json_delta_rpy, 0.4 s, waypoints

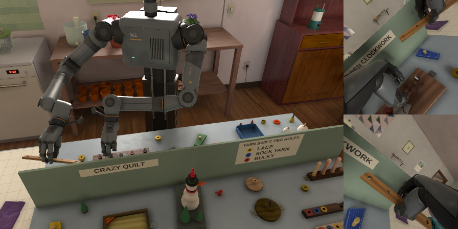R 639 -279 149, 50 3 -86, 86 8 51, 20, tips 17 29 123, 25 65 124, 6 65 125, -13 42 57. L 490 -100 89, 0 0 -100, -98 -19 0, 31, tips 17 -23 124, 26 -70 124, 6 -70 125, -13 -41 66. Base. Camera 1245 339 913, -79 -15 -60, -20 98 1

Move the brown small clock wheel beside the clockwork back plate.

{"right": {"position": {"x": -0.2, "y": 0.2, "z": 0.0}, "rotation": {"roll": -0.1, "pitch": 0.0, "yaw": 0.0}, "grip": 0.06, "thumb": {"thumb_x": 2.3, "thumb_y": 20.7, "thumb_z": -6.9}, "index": {"index_x": -0.9, "index_y": -11.5, "index_z": -3.5}, "middle": {"middle_x": 0.0, "middle_y": -11.6, "middle_z": -4.9}, "ring": {"ring_x": 0.2, "ring_y": -0.4, "ring_z": 0.3}}, "left": {"position": {"x": -0.4, "y": 1.7, "z": -31.9}, "rotation": {"roll": 0.0, "pitch": -0.1, "yaw": 0.0}, "grip": 0.33, "thumb": {"thumb_x": 0.0, "thumb_y": 0.3, "thumb_z": 0.0}, "index": {"index_x": 0.1, "index_y": 0.3, "index_z": 0.5}, "middle": {"middle_x": 0.0, "middle_y": 0.1, "middle_z": -0.2}, "ring": {"ring_x": 0.0, "ring_y": 0.0, "ring_z": 0.1}}}
